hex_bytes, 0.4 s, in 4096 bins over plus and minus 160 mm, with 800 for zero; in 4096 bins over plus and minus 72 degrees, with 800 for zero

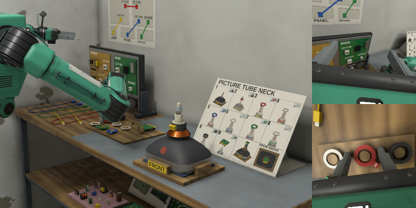R -224 610 2102, -23 94 26, 74 0 67, 59. L -403 240 2257, 99 10 13, 13 2 -99, 110. Base. Camera 637, 0 25 97, 100 0 0

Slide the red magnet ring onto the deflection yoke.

8008018017FA7F87FEAC1800800800800800800000800800800
